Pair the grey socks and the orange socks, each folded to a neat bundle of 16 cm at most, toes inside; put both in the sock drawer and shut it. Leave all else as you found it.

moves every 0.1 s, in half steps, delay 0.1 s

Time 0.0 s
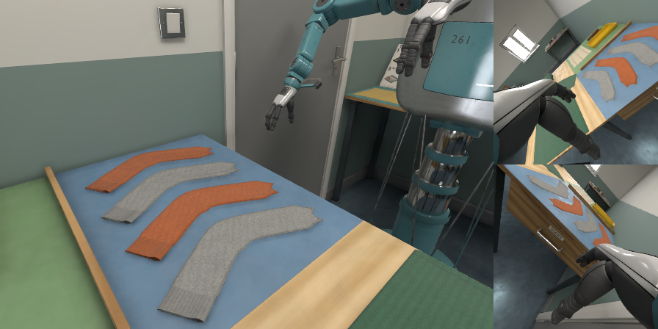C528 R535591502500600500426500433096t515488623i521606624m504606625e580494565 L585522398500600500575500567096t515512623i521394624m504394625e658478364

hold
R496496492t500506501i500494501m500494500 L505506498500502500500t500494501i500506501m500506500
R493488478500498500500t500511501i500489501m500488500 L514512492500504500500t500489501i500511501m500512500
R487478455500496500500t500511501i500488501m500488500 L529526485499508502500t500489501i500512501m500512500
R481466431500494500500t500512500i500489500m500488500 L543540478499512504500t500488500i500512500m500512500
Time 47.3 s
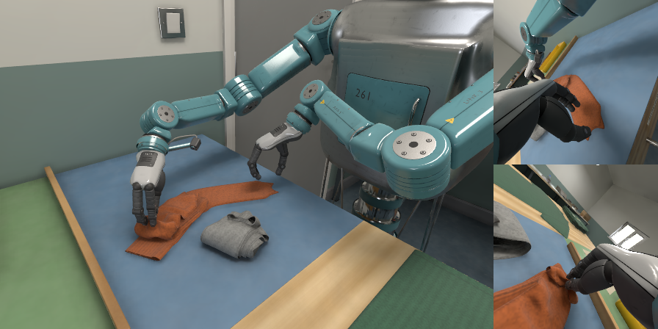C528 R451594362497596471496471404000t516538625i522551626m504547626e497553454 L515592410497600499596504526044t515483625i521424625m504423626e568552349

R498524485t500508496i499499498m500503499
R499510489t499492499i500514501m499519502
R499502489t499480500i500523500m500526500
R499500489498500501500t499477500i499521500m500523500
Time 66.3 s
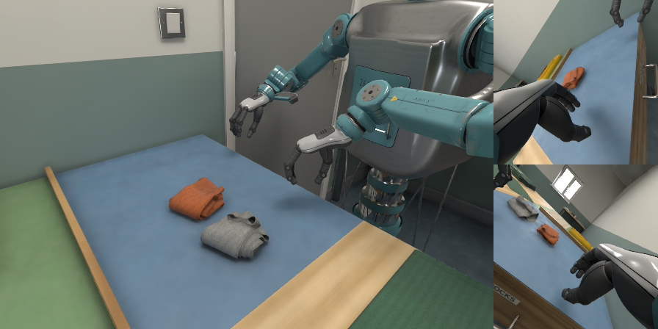C528 R501585461475595479427467440033t515523624i521570625m504572625e554559554 L536584391491600500600509500044t515483625i521424625m504424625e597530325

R564580498492498508500t501506499i500495499m500497499
R560590488488498514500t500499500i500501500m500499500
R554594483484500516500i500502501
R545592479484500518500
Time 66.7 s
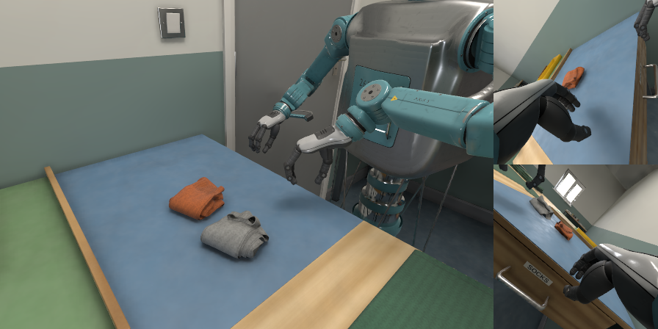C528 R515601461471593475430462440024t516528624i521566625m504568625e571565556 L536584391491600500600509500044t515483625i521424625m504424625e597530325

R531586479486500518500
R512574482488500516500
R496562484490500512500
R492544486492500508500
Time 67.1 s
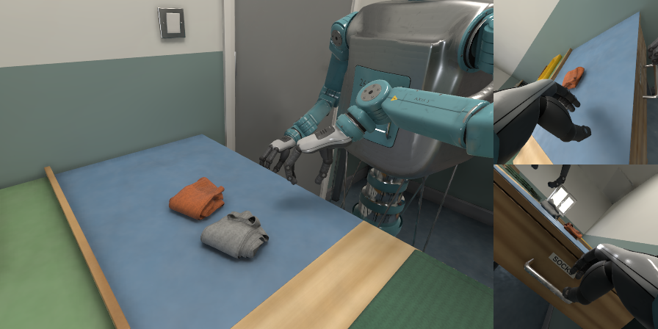C528 R521619457460585466435448445029t515524624i521569626m504569625e594574546 L536584391491600500600509500044t515483625i521424625m504424625e597530325

R492528490494500506500
R496514494
R498504498
hold
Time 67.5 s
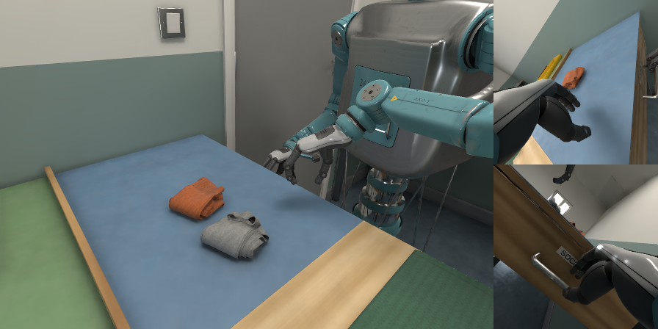C528 R520626454456582462438442447029t515524624i521569626m504569625e601578536 L536584391491600500600509500044t515483625i521424625m504424625e597530325

hold
hold
R492514496
R486526492
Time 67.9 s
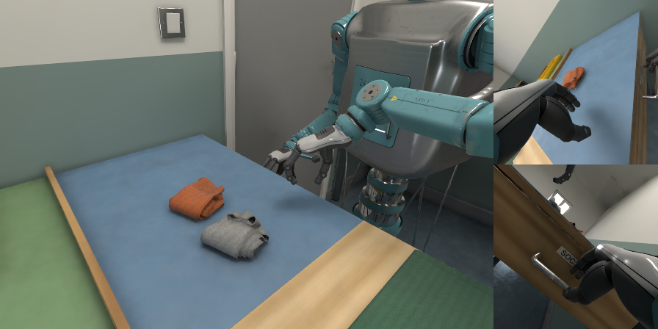C528 R520626454456582463438442447029t515524624i521569626m504569625e601578536 L536584391491600500600509500044t515483625i521424625m504424625e597530325

R486530490
R488524492
R492518494
R494512496
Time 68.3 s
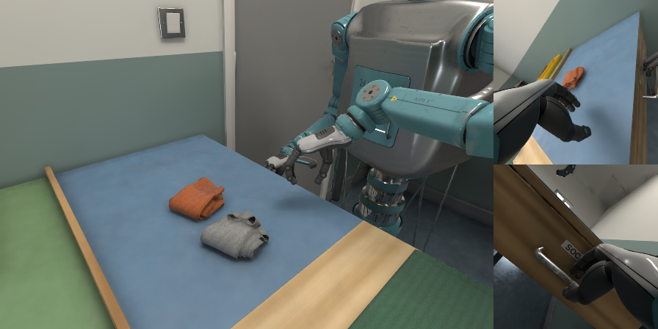C528 R517631453456582462438442447029t515524624i521569626m504569625e600580531 L536584391491600500600509500044t515483625i521424625m504424625e597530325

hold
Rm500501500
R500502500m500502500
Rt500504500i500494500m500495500
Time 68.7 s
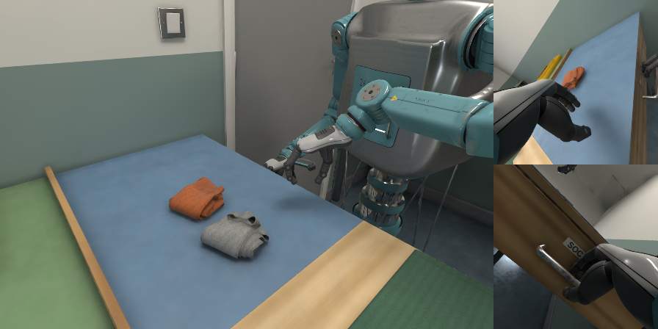C528 R516633452456582462438442447029t515524624i521569626m504568625e600581529 L536584391491600500600509500044t515483625i521424625m504424625e597530325

Rm500496500
Rt500504500i500494499m500495500
Rt500504500i500494499m500495500
Ri500495500m500495500
